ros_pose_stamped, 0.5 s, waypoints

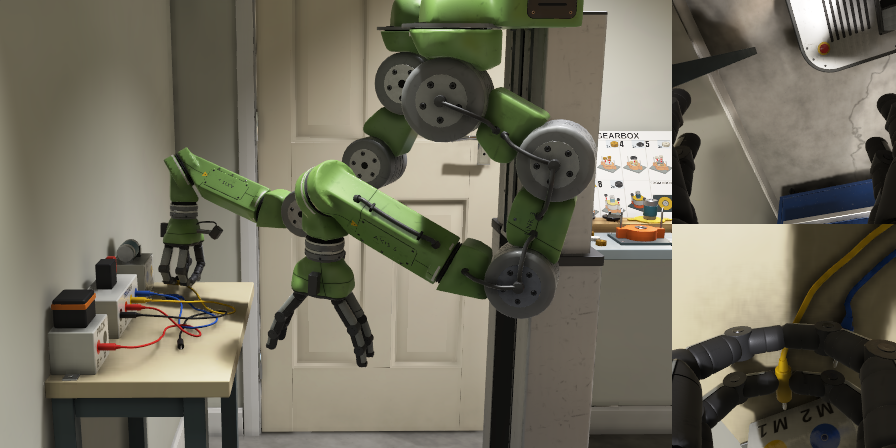R 544 -402 19, 3 10 -99, 34 94 10, 0, tips 18 -4 130, 18 5 131, -18 11 130, -18 -12 130. L 257 112 76, 4 -9 -100, -93 35 -7, 126, tips 18 74 147, 18 -74 147, -18 -74 147, -18 74 147. Base. Camera 281 1348 550, -4 -97 -22, -100 4 1
right_pose: {position: {x: 0.5444, y: -0.4017, z: 0.0185}, orientation: {x: 0.172, y: 0.984, z: 0.052, w: 0.007}}
right_gripper: {position: 0.0000}
right_thumb: {thumb_x: 0.0176, thumb_y: -0.0043, thumb_z: 0.1302}
right_index: {index_x: 0.0184, index_y: 0.0046, index_z: 0.1309}
right_middle: {middle_x: -0.0184, middle_y: 0.0107, middle_z: 0.1298}
right_ring: {ring_x: -0.0184, ring_y: -0.0119, ring_z: 0.1304}
left_pose: {position: {x: 0.2570, y: 0.1123, z: 0.0761}, orientation: {x: 0.568, y: -0.822, z: 0.047, w: 0.010}}
left_gripper: {position: 0.1261}
left_thumb: {thumb_x: 0.0184, thumb_y: 0.0740, thumb_z: 0.1466}
left_index: {index_x: 0.0184, index_y: -0.0741, index_z: 0.1465}
left_middle: {middle_x: -0.0184, middle_y: -0.0741, middle_z: 0.1465}
left_ring: {ring_x: -0.0184, ring_y: 0.0741, ring_z: 0.1465}
base: {forward: 0.0000, left: 0.0000, turn_left: 0.000}

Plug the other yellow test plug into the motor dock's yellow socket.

right_pose: {position: {x: 0.5418, y: -0.4382, z: 0.0351}, orientation: {x: 0.102, y: 0.995, z: 0.002, w: 0.000}}
right_thumb: {thumb_x: 0.0188, thumb_y: 0.0126, thumb_z: 0.1152}
right_index: {index_x: 0.0184, index_y: -0.0235, index_z: 0.1059}
right_middle: {middle_x: -0.0184, middle_y: -0.0163, middle_z: 0.1089}
right_ring: {ring_x: -0.0184, ring_y: 0.0162, ring_z: 0.1085}
left_pose: {position: {x: 0.2567, y: 0.1124, z: 0.0761}, orientation: {x: 0.568, y: -0.822, z: 0.047, w: 0.010}}
base: {forward: 0.0001, left: 0.0000, turn_left: 0.000}
